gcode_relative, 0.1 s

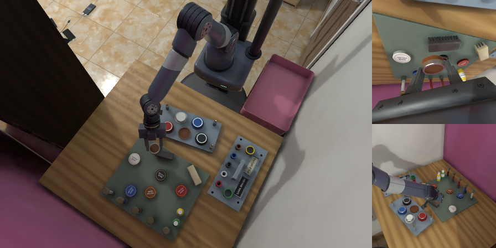R 650 -62 105, 50 25 -83, -47 88 -1, 48. Base. Camera 824 168 1116, -31 -14 -94, -44 90 1

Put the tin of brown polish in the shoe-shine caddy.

G91 G1 X-20.0 Y11.1 Z-1.7 A0.4 B0.0 C1.7 S38.5
